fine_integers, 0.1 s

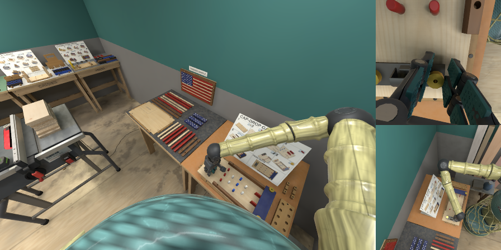R 498 -71 897, 0 0 -100, -65 76 0, 25. Base. Camera 130 13 1686, 69 11 -72, 16 -99 0
49811,-7076,89715,-10884,29464,-68,2470,0,0,0

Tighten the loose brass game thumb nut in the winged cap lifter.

49584,-6494,89696,-4001,31155,72,0,2,-2,4
